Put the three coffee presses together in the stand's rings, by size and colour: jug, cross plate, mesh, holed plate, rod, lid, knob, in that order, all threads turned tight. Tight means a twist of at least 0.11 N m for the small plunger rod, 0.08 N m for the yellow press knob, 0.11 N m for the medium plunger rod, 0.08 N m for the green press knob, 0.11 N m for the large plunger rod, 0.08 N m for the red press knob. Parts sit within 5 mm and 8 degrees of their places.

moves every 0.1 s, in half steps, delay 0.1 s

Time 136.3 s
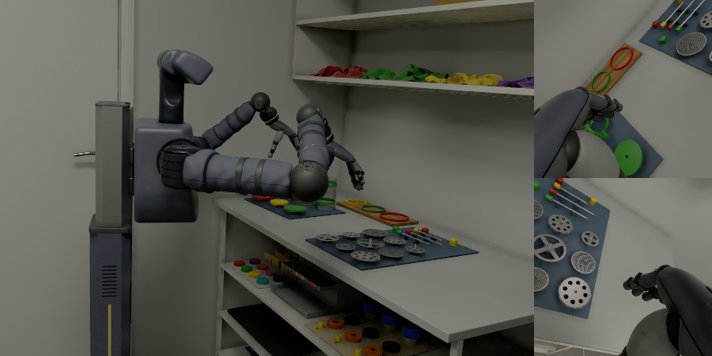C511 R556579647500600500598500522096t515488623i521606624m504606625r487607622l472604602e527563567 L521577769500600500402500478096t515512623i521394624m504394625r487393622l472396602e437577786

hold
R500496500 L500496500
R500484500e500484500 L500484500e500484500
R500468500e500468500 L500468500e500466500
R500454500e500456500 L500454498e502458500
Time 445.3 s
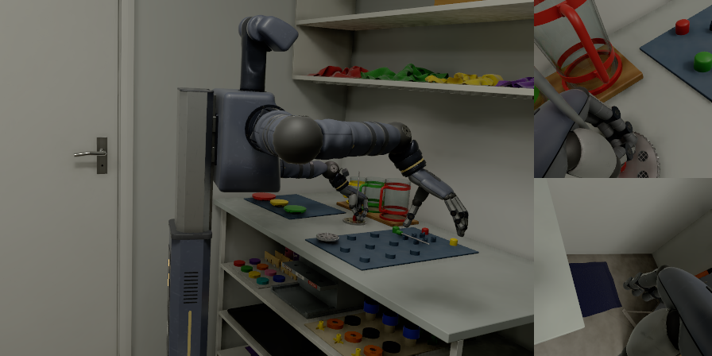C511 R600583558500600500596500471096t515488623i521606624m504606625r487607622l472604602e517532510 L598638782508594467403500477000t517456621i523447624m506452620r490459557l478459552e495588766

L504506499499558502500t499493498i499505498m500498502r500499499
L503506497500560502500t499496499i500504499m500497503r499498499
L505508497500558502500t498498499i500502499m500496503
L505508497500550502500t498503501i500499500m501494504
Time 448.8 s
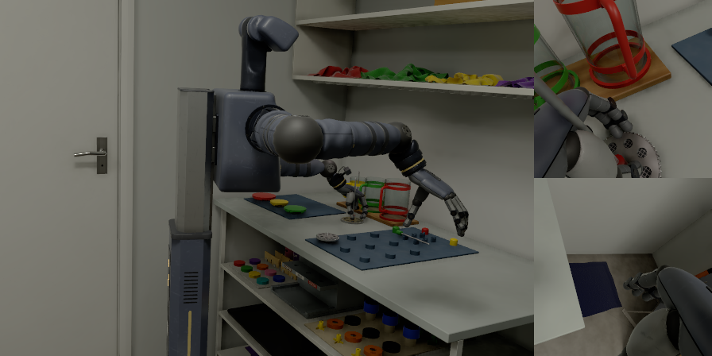C511 R600582558500600500596500471096t515488623i521606624m504606625r487607622l472604602e517532510 L596636787518594471416499446034t515478624i524429625m507428626r490460566l479461560e490587768

L499502496500418500500
L499500496500414500500
L499498496502438500500
hold
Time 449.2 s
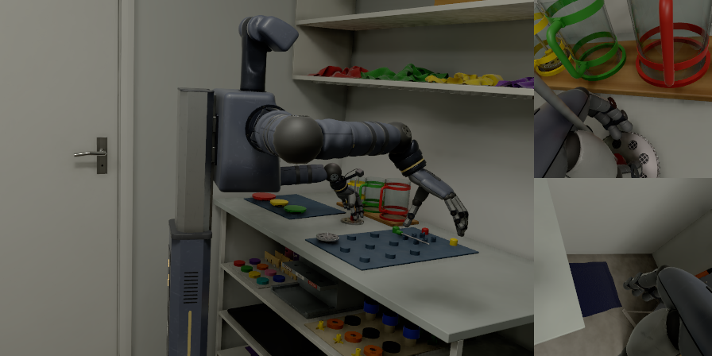C511 R600582558500600500596500471096t515488623i521606624m504606625r487607622l472604602e517532510 L596636787531594486460499408034t515478624i524429625m506430625r490460566l479461560e491597758

L500500502m501499501
hold
hold
hold
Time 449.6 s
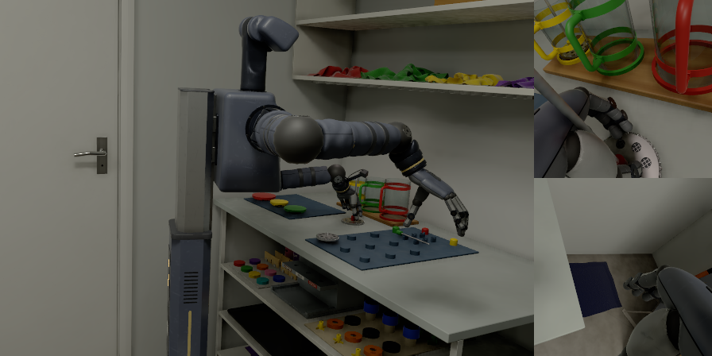C511 R600582558500600500596500471096t515488623i521606624m504606625r487607622l472604602e517532510 L596636787533594490471500404034t515477624i524429625m506429625r490460566l479461560e493599756

L498494499
L493492496
L488494493
L484500492
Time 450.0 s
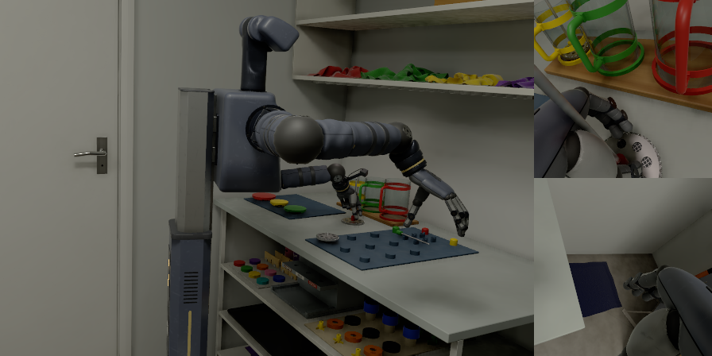C511 R600583558500600500596500471096t515488623i521606624m504606625r487607622l472604602e517532510 L596635787533594490471500404034t515477624i524429625m507429626r490460566l479461560e492599756

L482502492
L484502494
L491502496
hold
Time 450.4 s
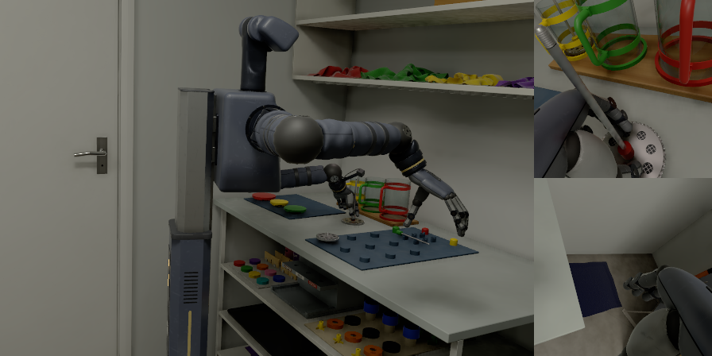C511 R600583558500600500596500471096t515488623i521606624m504606625r487607622l472604602e517532510 L592635785533594490471500404034t515477624i524429625m507429626r490460566l479461560e489600756

L500500500
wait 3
L498500500
L499500502
hold
hold
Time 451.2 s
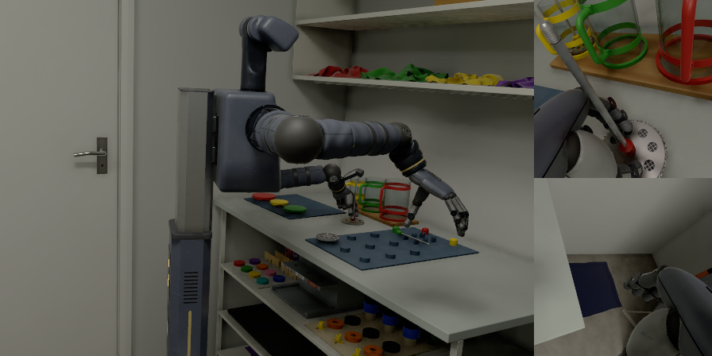C511 R600583558500600500596500471096t515488623i521606624m504606625r487607622l472604602e517532510 L592636785533594490471500404034t515477624i524429625m507429626r490460566l479461560e488600756

hold
Lt500495500i500505500m500506500
hold
Lt500495500i500505500m500506499
Lt500496500i500505500m500506499
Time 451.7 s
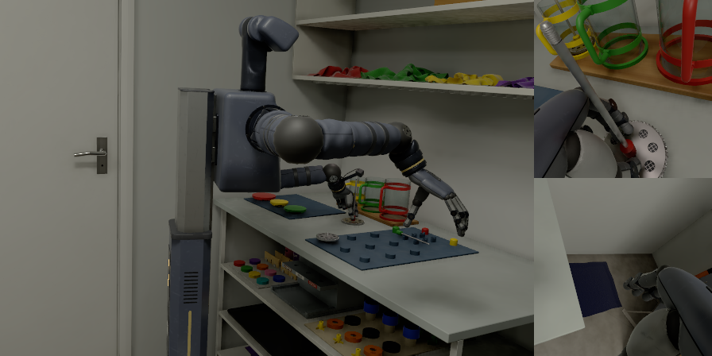C511 R600583558500600500596500471096t515488623i521606624m504606625r487607622l472604602e517532510 L592636785533594490471500404025t515473624i524433625m507434626r490460566l479461560e488600756

Lt500496500i500505500m500506500
Lt500496500i500505500
Lt500496500i500505500m500505500
Lt500496500i500505500m500501500
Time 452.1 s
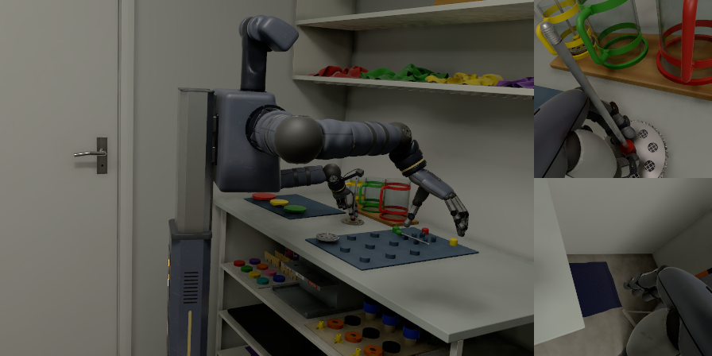C511 R600583558500600500596500471096t515488623i521606624m504606625r487607622l472604602e517532510 L592636785533594490471500404015t515469624i524438625m507439626r490460566l479461560e488600756

Lt500496500i500505500
Lt500494498i500502499m499504498l500500499
Lt501484494i499507497m499510496r500499498l500500498
Lt502476490i498511495m499514494r500500497l501500497
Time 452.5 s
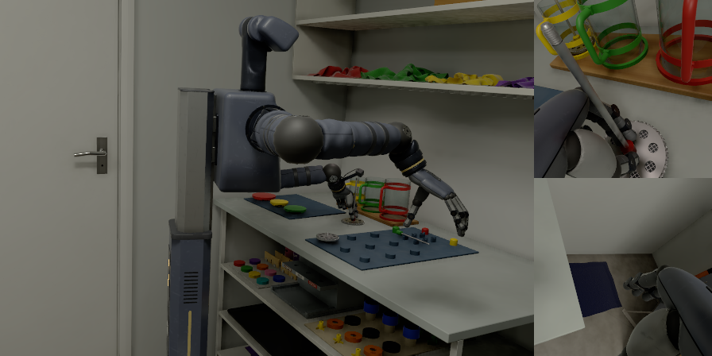C511 R600583558500600500596500471096t515488623i521606624m504606625r487607622l472604602e517532510 L592635785533594490471500404011t515467624i524442626m506441625r490460566l479461560e488600756

L500504500m499512494
L500512500t503477491i497511496m499513494r500500497l501499497
L498516500498510500500r500500497
L499514502499530502500t504473488i497511495m500515493l501500497
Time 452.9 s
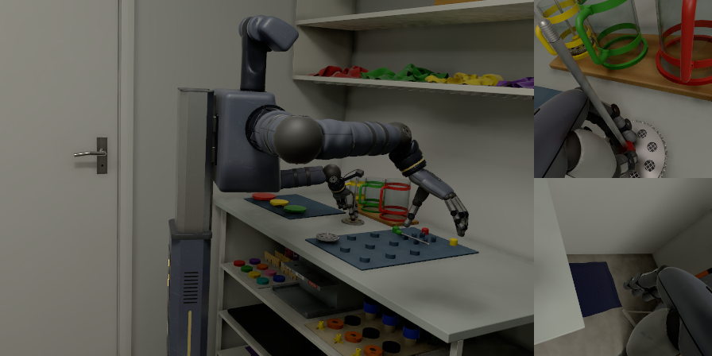C511 R600582558500600500596500471096t515488623i521606624m504606625r487607622l472604602e517532510 L592636785533594490470501405008t515465624i523444625m505442625r490460562l479461556e488600756

L499514502499544502500t504470486i498514494m500516492r500500497l500500498
L500514502499550502500t503467484i498515493m499518491l500500498e477460542
L500512502498552500500r500499497l500500498e484456543
L500512502498552500500l500499498
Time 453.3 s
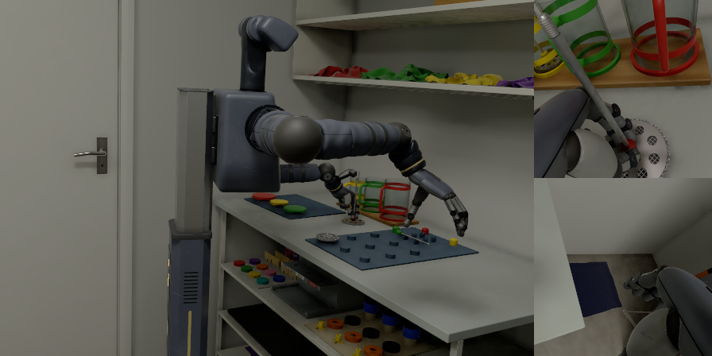C511 R600583558500600500596500471096t515488623i521606624m504606625r487607622l472604602e517532510 L591636785527594481441500419007t519465624i525444624m509442625r490460559l479461554e484594762

L502510501498550500500t499468485m496517492r500499498
L502510501499550502500t498469486i496513495m496515493
L500510502499552502500t496470486i496511495m496514493r500499499l500499499
L500510502498552500500t495472487i496510496m495513494
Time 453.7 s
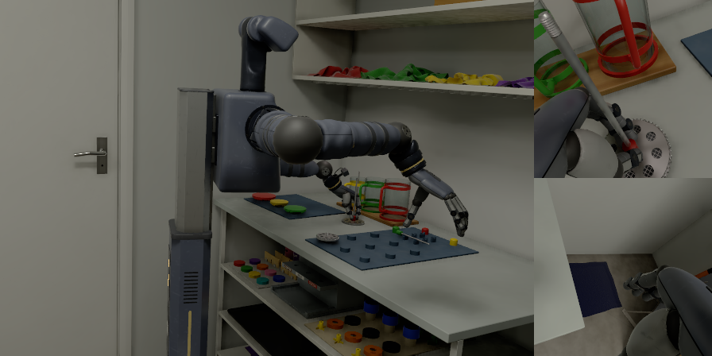C511 R600583558500600500596500471096t515488623i521606624m504606625r487607622l472604602e517532510 L592636785518594472415500447007t521466624i525444624m509443624r490459557l478460552e484586769

L501510504498550500500t495473488m497512495r499499499l500499499
L503510503498552500500r499499499
L502510501498542500500t497471487i498511496m500513494
L502510500t496470486i498512495r500499499
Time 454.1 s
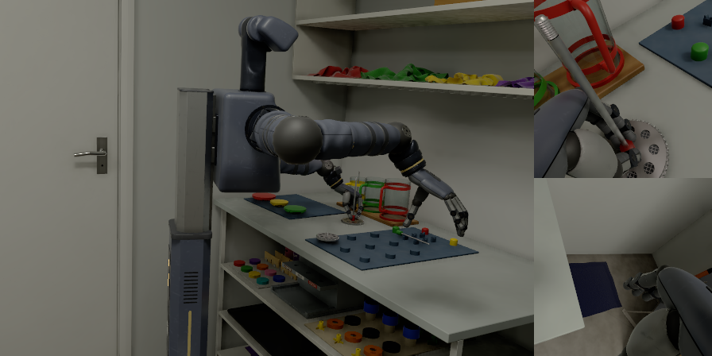C511 R600582558500600500596500471096t515488623i521606624m504606625r487607622l472604602e517532510 L592636786507594466402500481007t519465624i523444624m505444624r490458556l478458551e491583770

L500510498500506502500
hold
Lt494471486
Lt496485495i499506498m500507498
L498506499t501500500i500500501m500501500
L498504499t500501500i500498500m500498500
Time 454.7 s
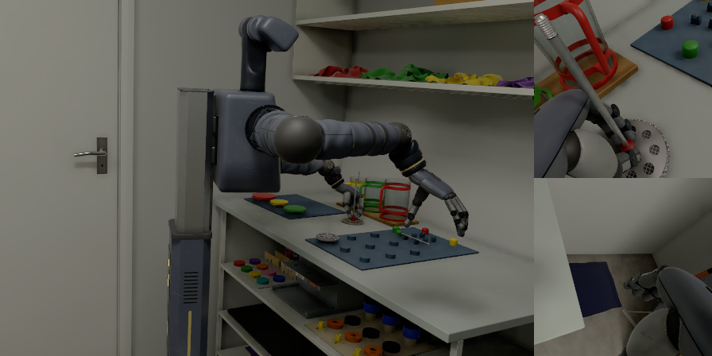C511 R600583558500600500596500471096t515488623i521606624m504606625r487607622l472604602e517532510 L592636786505594467401500486007t520465624i524444625m506443624r490457556l478458551e493583770

L500504498t500503500i500498500m500497500
L500500498t499503500i500497499m500496500
Lt498507500i500492500m500491501r500501502l500501501
L500492500496498499500t497506500i500492500m500490501r500502506l501502505
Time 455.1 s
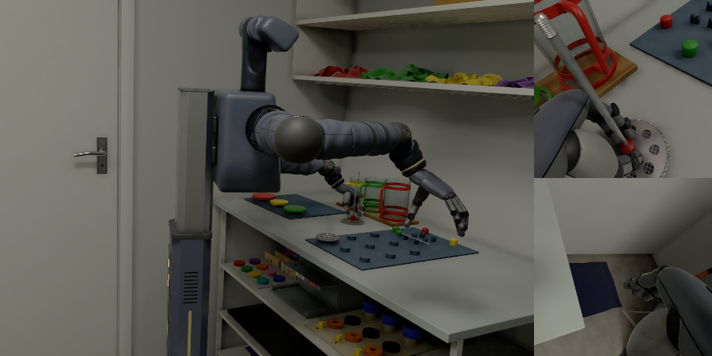C511 R600583558500600500596500471096t515488623i521606624m504606625r487607622l472604602e517532510 L592637786504594466401500486013t520469624i524441625m506441624r490457556l478458551e493583770

L498482500491496498500t496504500r500501504l500501504
L497466503485490497500m500497500r500503504l501502504
L497448505474478496500i500499500r500501505l501501504
L496430507465464492500t499500500m500501500l501501504
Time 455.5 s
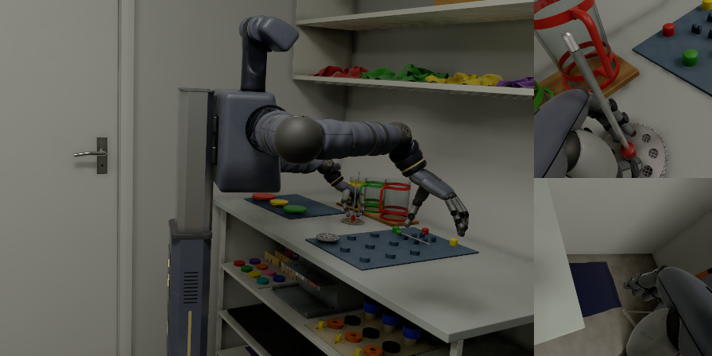C511 R600583558500600500596500471096t515488623i521606624m504606625r487607622l472604602e517532510 L592633785507592461402500482027t516474624i524433625m506431625r490459560l478460555e492582771

L491418506461448485500l500499503
L489418505463438482500r500500502l500500501
L490424500464436480500r500500501l500500501e417482507
L491430496470436478500e430506490
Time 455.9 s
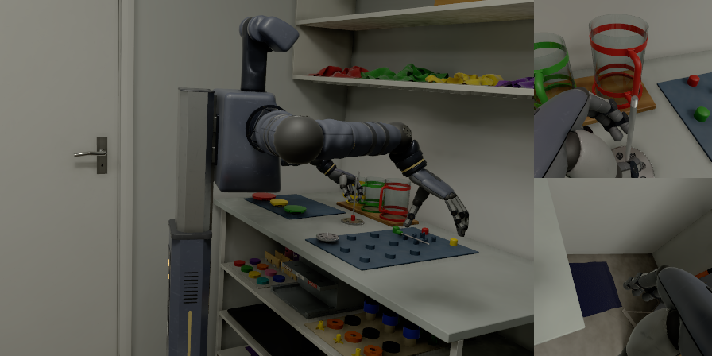C511 R600583558500600500596500471096t515488623i521606624m504606625r487607622l472604602e517532510 L591616786534577445415500448027t516474624i524433625m506432625r490460565l478461559e479579773

L492440494476440479500e446530474
L495454495483452479500
L498476499489472488500
hold
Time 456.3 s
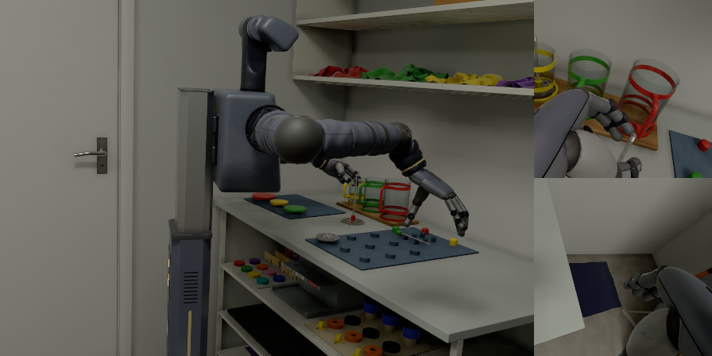C511 R600582558500600500596500471096t515488623i521606624m504606625r487607622l472604602e517532510 L591602786567560455444501417027t516474624i524433625m506432625r490460566l478461560e467583769

L502500501
hold
hold
Lt499499500m500501500
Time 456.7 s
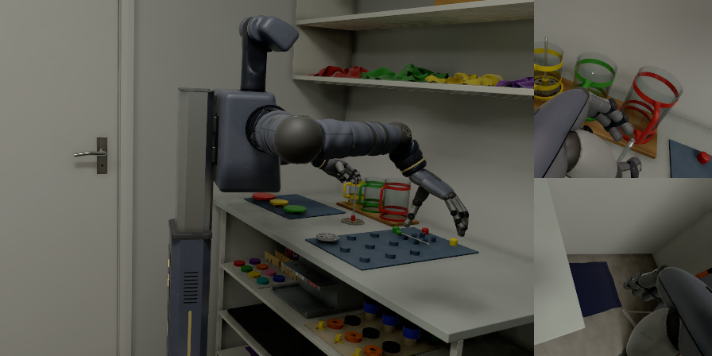C511 R600583558500600500596500471096t515488623i521606624m504606625r487607622l472604602e517532510 L591601786569558457448499415027t516474624i524433625m506432625r490460566l478461560e467585767

Lt499496500i500503500m500504500
Lm500504500
Lt500496500i500503500m500505500
Lt500496500i500504500m500505500
Lt500496500m500505500
